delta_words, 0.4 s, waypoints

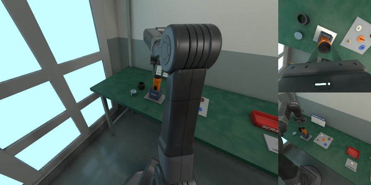R 121 316 614, 0 100 -1, 100 0 -7, 42. Base. Camera 512, 0 60 80, 100 0 0

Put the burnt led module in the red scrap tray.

R down 5 away 1 tipaway 0 close 22 B500500500
